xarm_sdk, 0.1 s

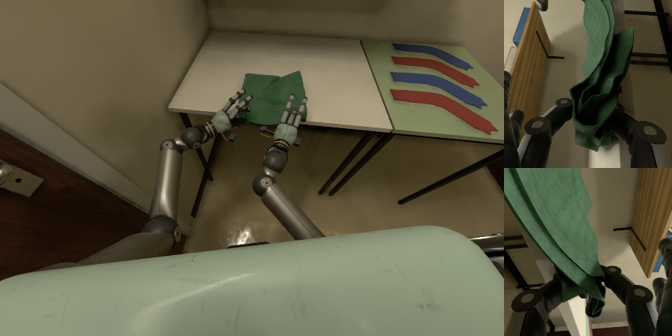R 621 -224 785, 87 -48 2, -3 0 100, 1, tips 0 -11 146, 23 78 145, 0 7 148, -23 78 145. L 664 -45 784, 47 -88 1, 3 0 -100, 2, tips 0 13 146, 23 -83 143, 0 -6 148, -23 -78 145. Base. Head -6 59. Camera 121 -7 1261, 51 -6 -86, -11 -99 0
right.set_servo_cartesian([621.3, -224.3, 785.2, 88.6, -0.6, 61.0])
right.set_gripper_position(7)
right.move_thumb(0.0, -11.3, 145.7)
right.move_index(23.0, 77.9, 145.5)
right.move_middle(0.0, 7.3, 147.8)
right.move_ring(-23.0, 78.4, 145.0)
left.set_servo_cartesian([663.6, -45.3, 784.5, -89.4, 1.5, -151.6])
left.set_gripper_position(11)
left.move_thumb(0.0, 13.0, 145.8)
left.move_index(23.0, -82.6, 143.4)
left.move_middle(0.0, -6.3, 147.8)
left.move_ring(-23.0, -77.5, 145.1)
base.move(0.0, 0.0, 0.0)
head.move(-6.3, 58.8)

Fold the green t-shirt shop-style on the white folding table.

right.set_servo_cartesian([629.2, -226.8, 793.7, 92.0, 0.3, 61.0])
right.set_gripper_position(0)
right.move_thumb(0.0, 23.1, 123.0)
right.move_index(23.0, 77.8, 145.5)
right.move_middle(0.0, -41.3, 106.6)
right.move_ring(-23.0, 78.3, 144.9)
left.set_servo_cartesian([670.6, -47.0, 792.0, -91.8, -1.1, -151.6])
left.set_gripper_position(0)
left.move_thumb(0.0, -22.1, 123.1)
left.move_index(23.0, -81.1, 144.1)
left.move_middle(0.0, 42.2, 105.8)
left.move_ring(-23.0, -78.3, 145.2)
base.move(0.1, -0.1, 0.0)
